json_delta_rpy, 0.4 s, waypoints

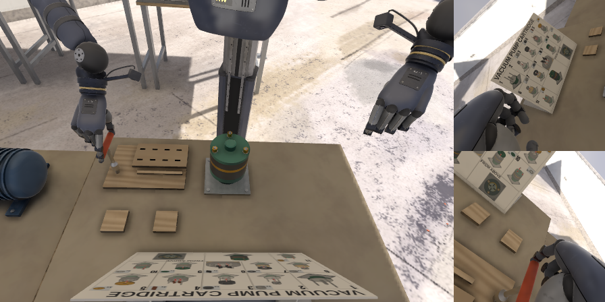R 488 -252 976, 2 -3 -100, 97 25 2, 60, tips 15 -4 124, 15 96 125, 6 45 62, -10 43 56, -22 42 51. L 418 370 1150, 1 0 -100, -91 42 -1, 15, tips 17 -26 106, 17 -68 108, 7 -44 74, -10 -40 66, -21 -39 59. Base. Camera 865 143 1490, -65 -11 -75, -23 97 6

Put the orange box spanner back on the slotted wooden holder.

{"right": {"position": {"x": 0.4, "y": 0.2, "z": -3.6}, "rotation": {"roll": 0.0, "pitch": -0.1, "yaw": 0.0}, "grip": 0.46, "thumb": {"thumb_x": 0.3, "thumb_y": 12.9, "thumb_z": 1.8}, "index": {"index_x": 0.4, "index_y": -12.5, "index_z": 1.6}, "middle": {"middle_x": 0.0, "middle_y": -0.8, "middle_z": 0.4}, "ring": {"ring_x": -0.2, "ring_y": 0.2, "ring_z": 0.0}, "little": {"little_x": 0.7, "little_y": -0.8, "little_z": 0.5}}, "left": {"position": {"x": 0.1, "y": 0.0, "z": -0.1}, "rotation": {"roll": 0.1, "pitch": 0.0, "yaw": -0.2}, "grip": 0.16, "thumb": {"thumb_x": -0.1, "thumb_y": 0.6, "thumb_z": 0.7}, "index": {"index_x": 0.0, "index_y": -0.5, "index_z": 0.0}, "middle": {"middle_x": 0.0, "middle_y": -0.1, "middle_z": -0.1}, "ring": {"ring_x": -0.1, "ring_y": 0.7, "ring_z": -0.1}, "little": {"little_x": -0.3, "little_y": -0.3, "little_z": -0.3}}, "base": {"forward": -0.3, "left": 0.0, "turn_left": 0.0}}
